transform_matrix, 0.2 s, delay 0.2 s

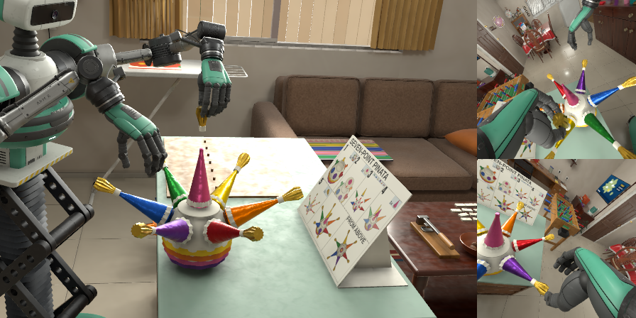R 479 -252 344, 0 1 -100, 100 3 0, 50, tips 15 15 124, 20 79 126, 4 79 125, -12 79 121, -28 82 110. L 501 90 374, -12 -8 -99, -58 82 0, 21, tips 15 -25 124, 21 -64 125, 4 -60 126, -13 -56 122, -28 -58 109. Base. Camera 938 -1227 801, -23 90 -37, 96 27 7
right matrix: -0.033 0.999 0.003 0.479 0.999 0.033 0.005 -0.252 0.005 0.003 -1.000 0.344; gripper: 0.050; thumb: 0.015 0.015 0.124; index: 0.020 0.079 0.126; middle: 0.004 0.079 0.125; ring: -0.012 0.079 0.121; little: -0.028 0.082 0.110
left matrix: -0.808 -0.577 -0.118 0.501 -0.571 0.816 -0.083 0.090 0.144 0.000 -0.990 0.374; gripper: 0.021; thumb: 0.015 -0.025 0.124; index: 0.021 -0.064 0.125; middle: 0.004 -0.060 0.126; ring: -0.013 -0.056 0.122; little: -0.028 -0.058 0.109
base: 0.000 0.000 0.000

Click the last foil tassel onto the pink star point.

right matrix: -0.033 0.999 0.003 0.478 0.999 0.033 0.006 -0.252 0.006 0.004 -1.000 0.343; index: 0.020 0.080 0.126; little: -0.028 0.081 0.109
left matrix: -0.925 -0.356 -0.131 0.533 -0.352 0.934 -0.051 -0.014 0.140 -0.001 -0.990 0.402; gripper: 0.006; thumb: 0.016 -0.046 0.118; index: 0.020 -0.053 0.122; middle: 0.004 -0.051 0.122
